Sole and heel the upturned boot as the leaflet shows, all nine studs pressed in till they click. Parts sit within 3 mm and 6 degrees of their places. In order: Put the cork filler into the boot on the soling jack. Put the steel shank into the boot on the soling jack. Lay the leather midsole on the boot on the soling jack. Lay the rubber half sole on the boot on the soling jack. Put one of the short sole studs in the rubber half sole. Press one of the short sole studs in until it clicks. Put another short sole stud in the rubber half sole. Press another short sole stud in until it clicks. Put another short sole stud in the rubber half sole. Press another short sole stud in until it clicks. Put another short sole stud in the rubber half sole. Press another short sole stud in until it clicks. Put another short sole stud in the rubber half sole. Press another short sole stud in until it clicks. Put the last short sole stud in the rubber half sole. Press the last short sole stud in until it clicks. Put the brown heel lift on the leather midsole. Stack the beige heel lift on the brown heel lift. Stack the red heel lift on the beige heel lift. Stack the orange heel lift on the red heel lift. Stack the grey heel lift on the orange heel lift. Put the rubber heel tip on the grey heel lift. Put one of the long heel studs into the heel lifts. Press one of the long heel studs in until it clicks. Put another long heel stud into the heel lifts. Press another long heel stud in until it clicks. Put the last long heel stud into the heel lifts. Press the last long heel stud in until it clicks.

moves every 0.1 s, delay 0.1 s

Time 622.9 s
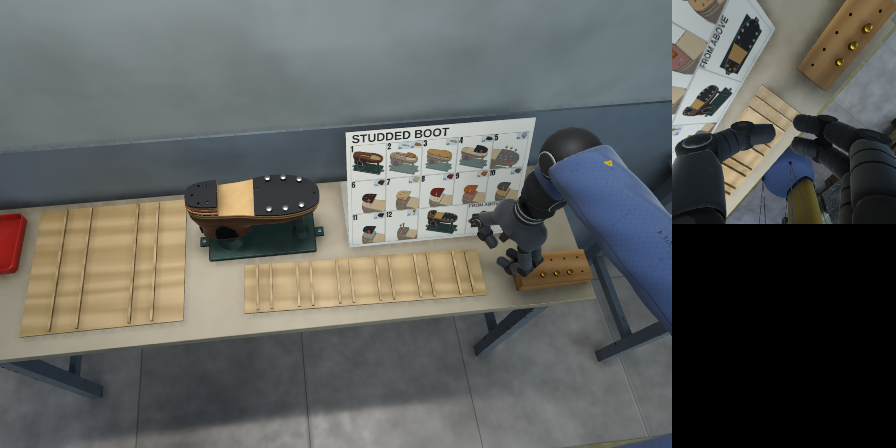C563 R596743360499600500562500422019t500478658i515520660m485520661e619627259

R542516493501508499500e502507493
R541516493501508499500
R538517493501507499500
R535518494500507499500
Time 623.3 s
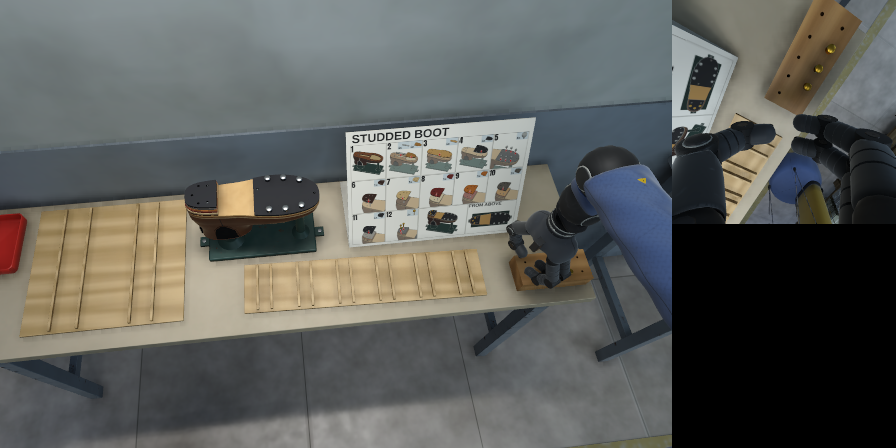C563 R614751358499600500552501415019t500478658i515520660m485520661e620630255

R528518495500506499500
R520517496500504499500
R511514497501502499500
R503509498
